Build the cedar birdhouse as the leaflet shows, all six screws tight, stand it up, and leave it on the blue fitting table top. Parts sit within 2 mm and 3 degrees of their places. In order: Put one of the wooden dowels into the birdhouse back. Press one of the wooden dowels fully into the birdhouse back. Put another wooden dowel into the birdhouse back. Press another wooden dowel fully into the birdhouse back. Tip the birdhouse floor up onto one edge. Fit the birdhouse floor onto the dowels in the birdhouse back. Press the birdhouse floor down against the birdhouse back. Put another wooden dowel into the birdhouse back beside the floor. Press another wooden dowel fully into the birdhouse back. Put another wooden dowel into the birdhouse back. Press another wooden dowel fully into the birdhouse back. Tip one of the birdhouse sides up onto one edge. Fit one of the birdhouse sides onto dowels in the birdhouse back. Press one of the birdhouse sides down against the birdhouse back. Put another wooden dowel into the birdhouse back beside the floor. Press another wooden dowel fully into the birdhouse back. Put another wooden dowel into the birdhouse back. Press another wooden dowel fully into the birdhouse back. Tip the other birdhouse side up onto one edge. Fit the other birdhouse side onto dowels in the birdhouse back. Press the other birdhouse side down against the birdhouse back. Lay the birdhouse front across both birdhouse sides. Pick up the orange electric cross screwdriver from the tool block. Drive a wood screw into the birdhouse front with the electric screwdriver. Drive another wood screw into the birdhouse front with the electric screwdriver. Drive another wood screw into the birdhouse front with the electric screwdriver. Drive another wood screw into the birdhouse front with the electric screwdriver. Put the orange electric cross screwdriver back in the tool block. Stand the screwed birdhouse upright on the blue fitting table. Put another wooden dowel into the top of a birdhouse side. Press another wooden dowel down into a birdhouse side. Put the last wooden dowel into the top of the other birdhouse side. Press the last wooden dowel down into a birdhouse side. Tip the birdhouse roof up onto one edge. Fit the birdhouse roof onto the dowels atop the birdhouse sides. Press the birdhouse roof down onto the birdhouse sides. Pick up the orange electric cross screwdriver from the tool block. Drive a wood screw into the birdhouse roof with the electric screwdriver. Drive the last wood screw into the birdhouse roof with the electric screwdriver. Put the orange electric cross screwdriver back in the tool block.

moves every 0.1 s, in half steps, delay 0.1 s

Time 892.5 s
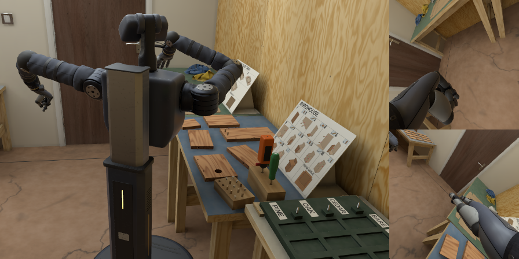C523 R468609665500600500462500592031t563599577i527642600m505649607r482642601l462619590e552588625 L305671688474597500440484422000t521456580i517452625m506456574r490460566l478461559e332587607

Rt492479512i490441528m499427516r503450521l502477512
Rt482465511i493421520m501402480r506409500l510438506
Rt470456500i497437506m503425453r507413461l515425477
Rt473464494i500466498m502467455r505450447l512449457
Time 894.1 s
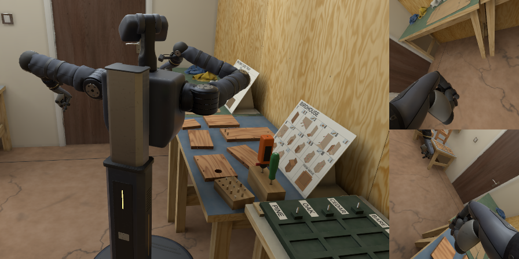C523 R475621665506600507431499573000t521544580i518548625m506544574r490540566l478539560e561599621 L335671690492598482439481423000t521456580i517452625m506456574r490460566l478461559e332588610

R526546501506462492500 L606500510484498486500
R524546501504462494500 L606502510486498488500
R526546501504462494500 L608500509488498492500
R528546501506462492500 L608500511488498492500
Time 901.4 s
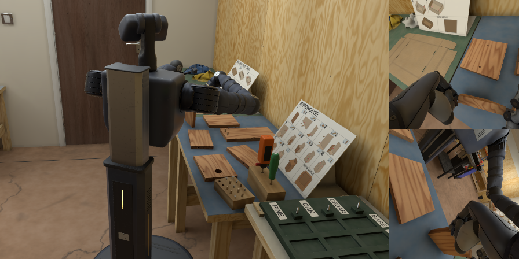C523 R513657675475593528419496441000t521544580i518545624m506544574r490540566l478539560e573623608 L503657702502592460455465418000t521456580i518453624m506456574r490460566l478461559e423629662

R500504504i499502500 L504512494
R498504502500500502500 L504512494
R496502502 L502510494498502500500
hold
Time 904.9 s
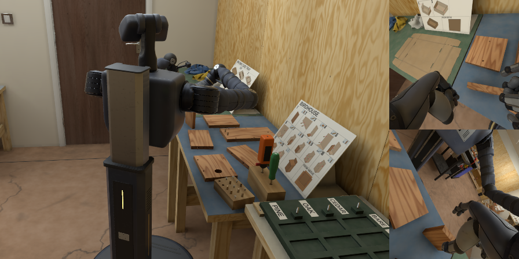C523 R512649677481596519415494448074t515504624i523593625m506594625r490540566l478539560e569617613 L490648700499593462455466417000t521456580i517453624m506456574r490460566l478461559e413627664

R485504538480514484500t500514500i500488500m500488500 L470496489
R485504536480514484500t500511500i500489500m500488500
R485504532484512486500t500507500i500489500m500488500 L500500500500500502500
R489504522488510490500t501509498i500494499m500495499r500500499l501501499
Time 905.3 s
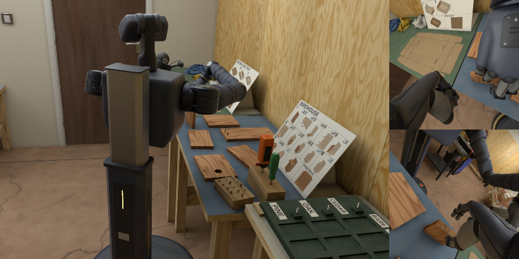C523 R509650685494600505410497457045t515519625i523579625m506578625r490540566l478539560e557612623 L482647698499593464454468417000t521456580i517453624m506456574r490460566l478461559e405629663

R496500512494504494500t500500499i500497500m500498500r499500500l501500500
Rt501508498i500495499m500495499r500500499l500500499
Rt502522494i499487498m500487497r500500497l500500498
Rt500502500i500498500m500498500r501500500l500500499
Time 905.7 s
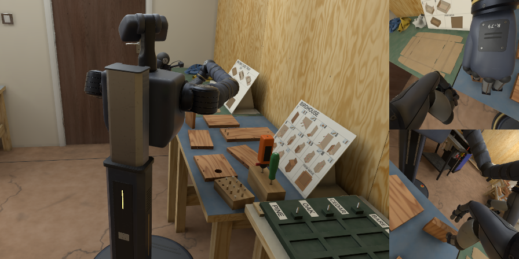C523 R508650688500600500408500461032t515525623i523571625m506572625r490540566l479539560e550609626 L482647698498593464455468417000t521456580i517453624m506456574r490460566l478461559e406628663

Rt499492502i500504501m500503501r500500501l500500501
hold
Rm500503501
hold
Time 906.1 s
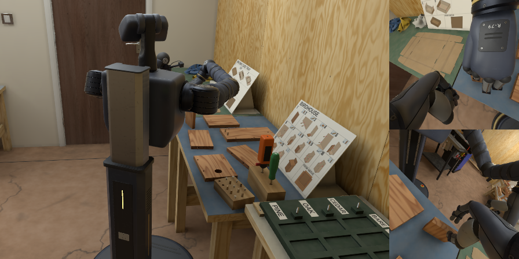C523 R508650688500600500408500461029t515526624i523570625m506569625r490540566l478539559e550609626 L482647698498593464455467417000t521456580i517453624m506456574r490460566l478461559e406628663

hold
R498512500
R498526500500502500500
R498538500
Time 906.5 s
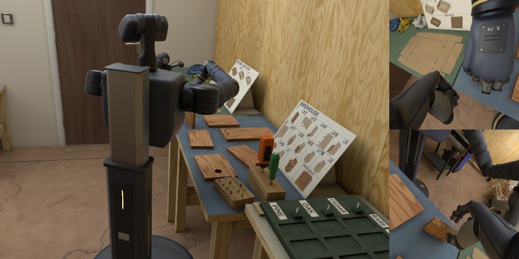C523 R508652687500600500408500461032t515524624i523571625m506570625r490540566l478539560e550610626 L482647698498593464455468417000t521456580i517453624m506456574r490460566l478461559e406628663

R500540500e502514496
R500538498
R502532498
R500518500
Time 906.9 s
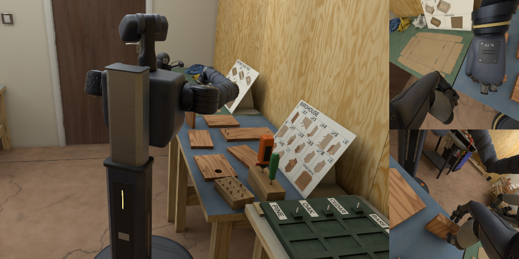C523 R508660687500600500408500462032t515524624i523571625m506570625r490540566l478539560e550613626 L482647698498593464455468417000t521456580i517453624m506456574r490460566l478461559e406628663

hold
hold
Rt500504500i500496500m500496500
Ri500495500m500495500
Rt500504500m500495500
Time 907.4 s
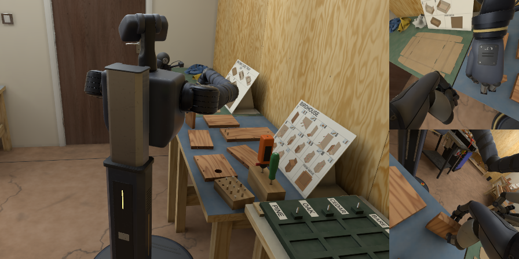C523 R508661687500600500408500462031t515524624i523570625m506570625r490540566l478539560e550615626 L482647698498593464455468417000t521456580i517453624m506456574r490460566l478461559e406628663

Rt500504500i500495500m500495500
Ri500495500m500495500
Rt500503500i500495500m500495500
Rt500503500i500495500m500495500
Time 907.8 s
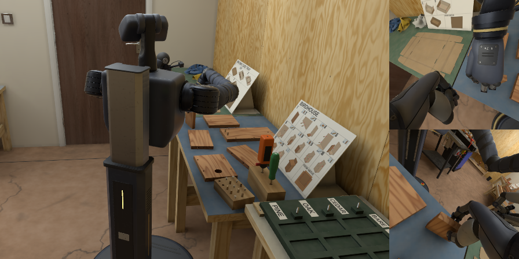C523 R508661688500600500408500462019t515529624i523563625m506563625r490540566l478539560e550615626 L482647698498593464455467417000t521456580i517453624m506456574r490460566l478461559e406628663

Rt500499500i500495500m500494500
Rt500501500i500499500m500499500
Rt501509498i500497499m500497498r500500499l501500499
Rt502519494i499495497m500494496r500500497l501500497
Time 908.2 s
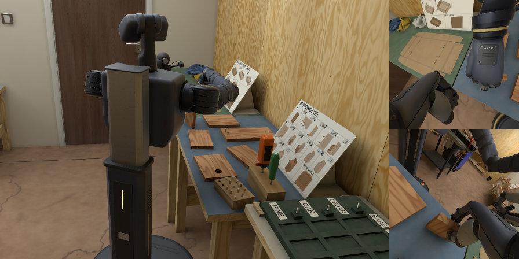C523 R508661687500600500408500462016t515528625i523559626m506559626r490540566l478539560e550614626 L482647698498593464455468417000t521456580i517453624m506456574r490460566l478461559e406628663

Rt502523492i499491496m499491495
R500498498t502521493m499490495r500500497l501500497
R500486498i498489496m499489495r500500497l501501497
R500470500
